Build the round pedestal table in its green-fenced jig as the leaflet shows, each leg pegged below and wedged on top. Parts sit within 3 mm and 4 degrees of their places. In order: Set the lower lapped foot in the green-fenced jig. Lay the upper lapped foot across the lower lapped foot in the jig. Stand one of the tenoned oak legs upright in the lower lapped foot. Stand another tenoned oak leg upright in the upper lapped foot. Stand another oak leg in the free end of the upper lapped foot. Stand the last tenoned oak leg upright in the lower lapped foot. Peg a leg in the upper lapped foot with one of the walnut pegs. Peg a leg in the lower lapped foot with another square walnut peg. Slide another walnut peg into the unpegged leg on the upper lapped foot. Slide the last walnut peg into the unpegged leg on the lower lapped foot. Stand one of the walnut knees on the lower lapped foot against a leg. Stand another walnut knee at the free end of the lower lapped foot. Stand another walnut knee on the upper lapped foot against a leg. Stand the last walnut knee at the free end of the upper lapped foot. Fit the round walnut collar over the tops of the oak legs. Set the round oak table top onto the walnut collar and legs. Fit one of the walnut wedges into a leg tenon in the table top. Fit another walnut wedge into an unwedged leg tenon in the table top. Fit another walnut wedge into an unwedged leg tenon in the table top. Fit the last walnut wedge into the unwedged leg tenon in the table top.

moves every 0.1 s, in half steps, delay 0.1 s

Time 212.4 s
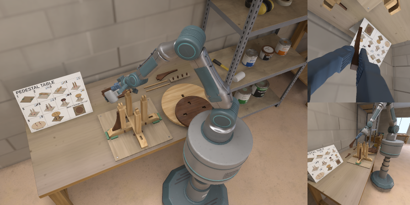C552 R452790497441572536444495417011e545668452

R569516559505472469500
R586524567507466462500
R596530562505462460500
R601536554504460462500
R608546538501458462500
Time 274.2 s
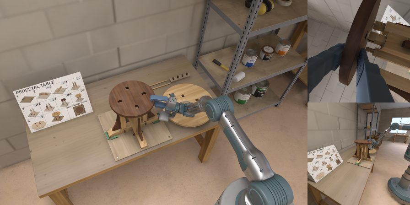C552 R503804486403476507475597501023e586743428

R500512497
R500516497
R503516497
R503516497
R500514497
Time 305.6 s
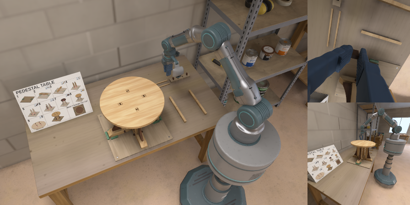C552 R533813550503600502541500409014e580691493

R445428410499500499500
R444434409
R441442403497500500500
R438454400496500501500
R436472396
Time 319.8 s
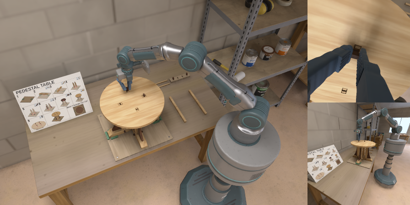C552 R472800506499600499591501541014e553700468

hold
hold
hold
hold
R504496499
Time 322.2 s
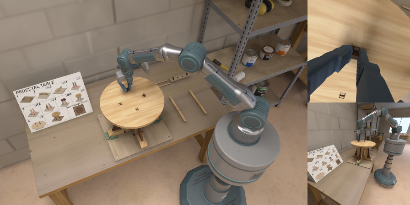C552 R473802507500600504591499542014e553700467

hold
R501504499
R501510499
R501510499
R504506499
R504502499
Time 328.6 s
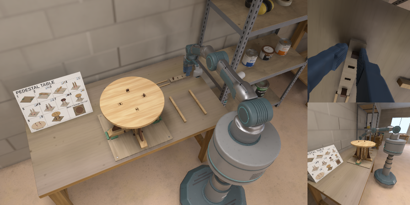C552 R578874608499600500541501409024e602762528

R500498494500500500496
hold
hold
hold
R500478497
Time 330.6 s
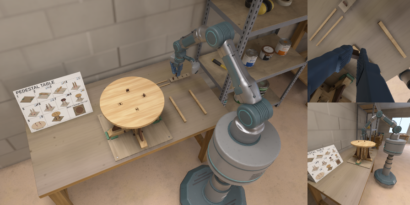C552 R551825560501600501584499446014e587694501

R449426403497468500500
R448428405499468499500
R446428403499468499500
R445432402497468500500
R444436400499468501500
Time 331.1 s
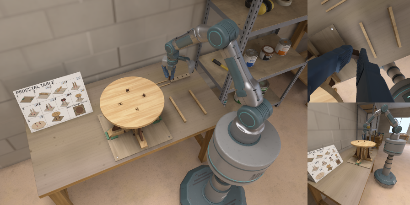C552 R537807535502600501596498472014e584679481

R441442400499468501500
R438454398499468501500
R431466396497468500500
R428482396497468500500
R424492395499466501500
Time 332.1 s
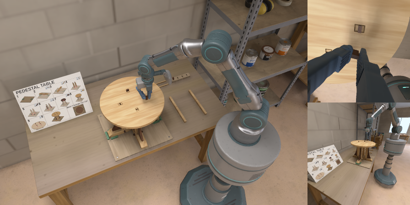C552 R500795483502600501596498529014e571675454

R453514445500482503500
R476506471500490503500
hold
hold
hold
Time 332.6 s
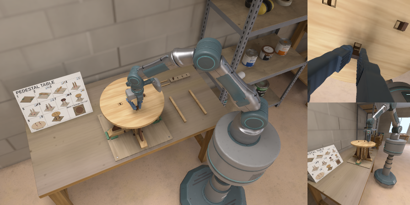C552 R489799471501600502591499542014e564680449

hold
hold
hold
R504496501
hold
hold
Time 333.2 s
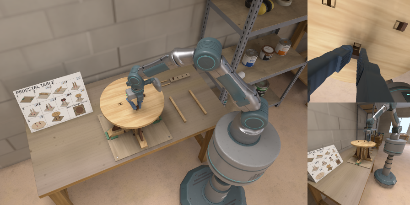C552 R489799471501600502591499542014e564680449

R504498499
hold
R503498500499500501500
R499500504497502503500
R499502504497504503500
R500500503
R503502500
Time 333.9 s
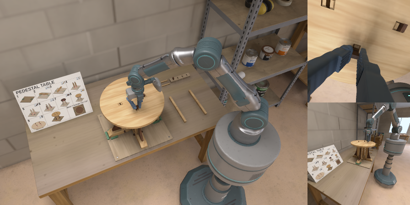C552 R488800472499600500591501541014e564680450

R504506499
R504508499
hold
R503500500
hold
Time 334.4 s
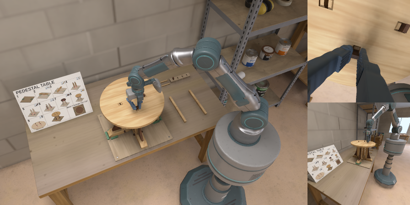C552 R488801472499600500591501541014e564681450

hold
R501502499
R503508497
R504512499
R503512500
R503506500
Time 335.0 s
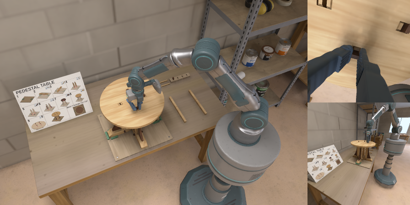C552 R488803472499600500591501541014e563681450

hold
hold
R504496499500502500500
R503498500500502500510
hold
hold
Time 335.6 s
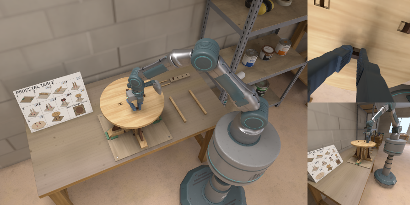C552 R488805472499600500592501540014e562682451

R503496497
R504492499
R507474501
R513456510500502500500
R533454538499512501500
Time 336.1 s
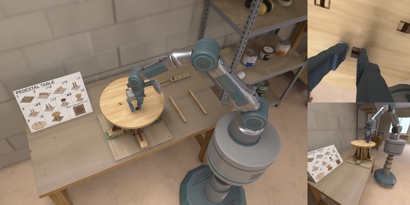C552 R489803472499600500592501540024e563681451

R553466571500526503500
R566480595501534501500
R569488604501536501500
R569494607501538501500
R568498608501538501500
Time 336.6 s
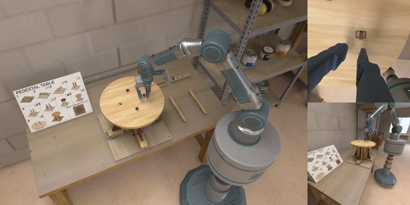C552 R501796491498600500598502519024e573675458

R566504607503536500500
R565512608503536500500
R564524607503538500500
R559536605500538500500
R554550600500536500500
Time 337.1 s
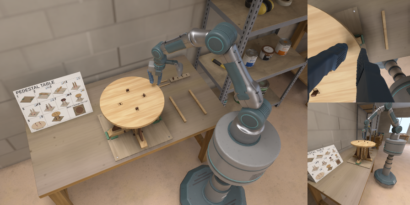C552 R518799519497600502599503485024e580676471

R549560598501534499500
R545570594501534499500
R541576590501534499500
R539580586500534500500
R538582584500532500500
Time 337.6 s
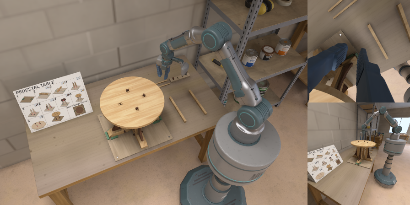C552 R530815544498600501589502455024e579688489

R538584584501532499500
R538584584501532499500
R536584586500532500500
R536584586500532500500
R536584583501532499500
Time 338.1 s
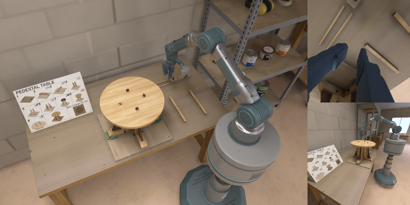C552 R540837567500600500572501431024e580709507

R535584582501532499500
R535584582501532501500
R535582579501532501500
R531566563503526500500
R520548545503518500500
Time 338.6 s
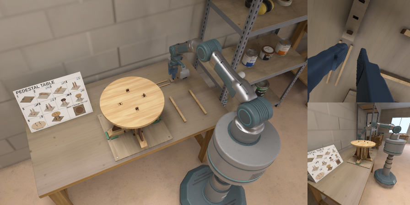C552 R549860588500600499549499413024e585738520

R510524524503510500500
hold
hold
hold
hold
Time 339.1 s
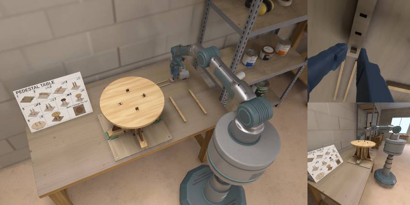C552 R552867595500600500541500409024e587749522

hold
R499498496
hold
hold
hold
R500516500501500501500
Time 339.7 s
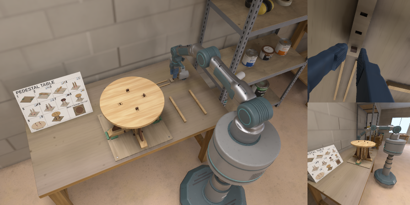C552 R552867595501600500541500409024e586749522

R499534501
R500538500
R499524501
R500510500501498501500
hold
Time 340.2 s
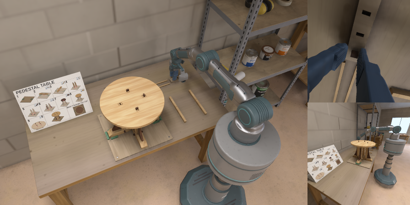C552 R551874595500600501541501409024e586757522

hold
hold
R500496497500500500488
hold
hold
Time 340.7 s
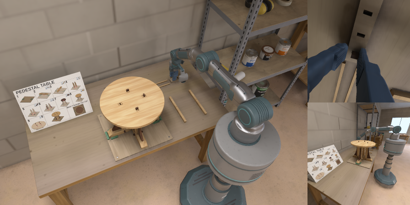C552 R551874596500600501542501409024e586758522

hold
R503498497500500500496
hold
hold
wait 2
R501480496
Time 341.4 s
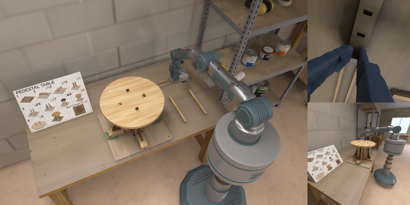C552 R551874596500600501542501409014e586758522

R501460496
R494442492
R487436479
R471424461499502499500
R460414444500502497500
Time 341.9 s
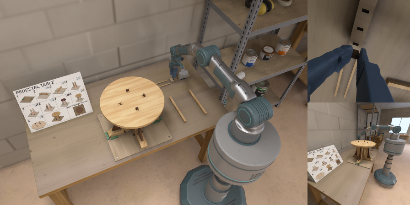C552 R549863593500600501542501409014e586747522

R450408434
R448408430500500497500
R448410430499500496500
R448412430
R447412429500500497500
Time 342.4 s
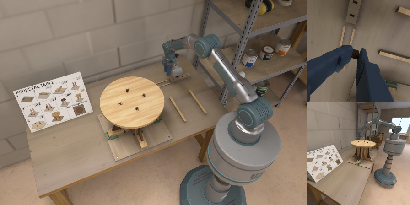C552 R536840577502600502541501409014e578721512

R448412427
R448412427500500497500
R450414429
R448414427501502499500
R448416427501502499500
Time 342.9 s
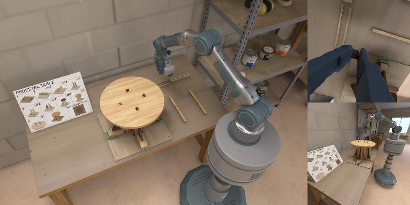C552 R522818558504600503541501409014e573703497

R448416424
R447420423500500497500
R445426419
R444434414
R442448407
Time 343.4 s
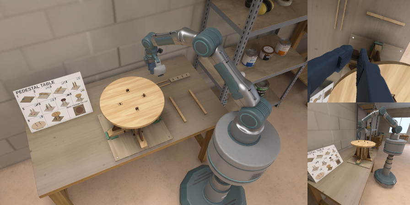C552 R507798538506600505540502408014e570691482

R439462402497500500500
R438478398496500501500
R438490398
R436498396496500501500
R434502396494498503500
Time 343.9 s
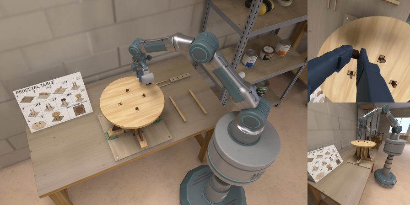C552 R490792513506600503540501408014e564688469

R429508401496498504500
R428512405496498504500
R428518408496500504500
R428520413496500504500
R440518430497498506500
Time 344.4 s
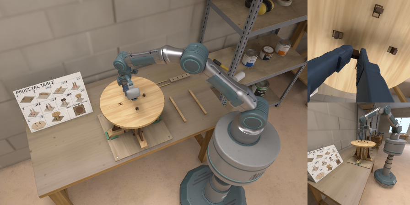C552 R471796488504600500541498409014e554695459

R455512448
R480504472
hold
R503496500499500501500
hold
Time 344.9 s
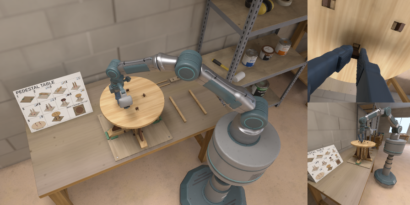C552 R463798479502600499542498409014e548701454

R503498500
hold
hold
R506496500
R507496501
hold
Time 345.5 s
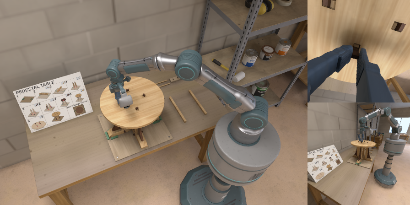C552 R463798479501600498542498409014e548701455

hold
hold
R504502499497498500500
R506506500496496501500
R504510501
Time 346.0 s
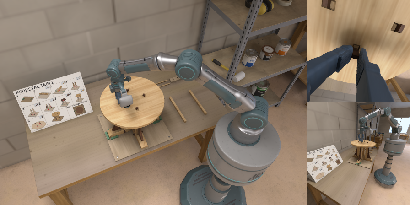C552 R463799479502600497543497410014e548701455

R503512500
hold
hold
R504496499
hold
R504498499
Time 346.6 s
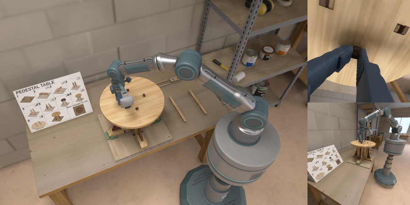C552 R463801479501600496543496410014e548701456

R503502497499500499500
R503508497
R504512499
R503510500
R504506499
hold
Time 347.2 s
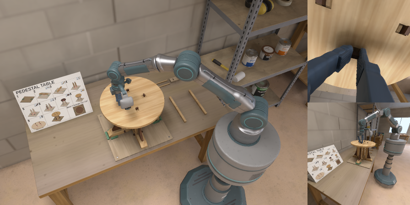C552 R463804479502600496543495410014e547703456

hold
hold
R503496500500500500510
hold
hold
hold
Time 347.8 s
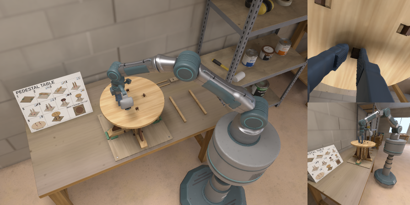C552 R463804479502600496543495410024e547703456

R504486496
R506466494
R522450486499500501540
R552448472500500500540
R580454458500500500540
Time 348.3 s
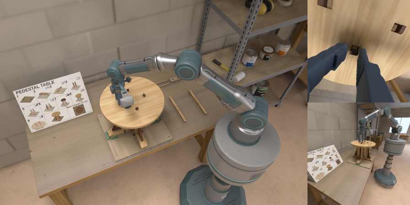C552 R464799478502600495543495410026e549699455

R596460451500500500540
R603466449500500500524
R605470449
R607470448
R607470448
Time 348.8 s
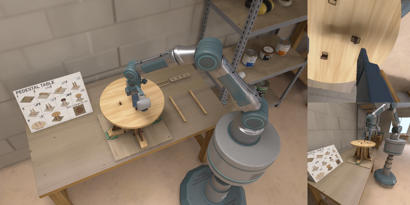C552 R487790466501600496543496410088e567677448

R604472448
R603474449
R591476455
R573480465
R545488477
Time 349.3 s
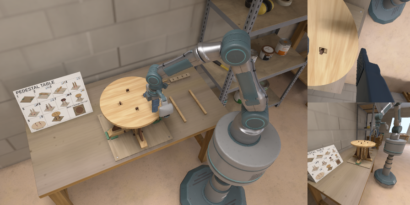C552 R513783453501600496543496410088e588662440

R521494490
hold
R503498500
hold
hold
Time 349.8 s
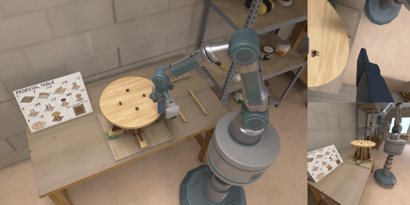C552 R519782451501600496543495410088e593660438

hold
hold
hold
hold
hold
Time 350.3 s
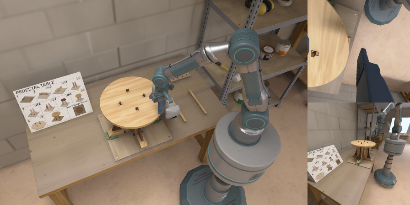C552 R519782450501600496543495410088e593660438

hold
hold
hold
hold
hold
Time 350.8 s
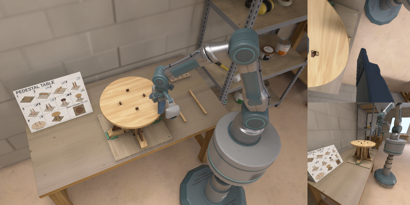C552 R519782450501600496543495410088e593660438

done
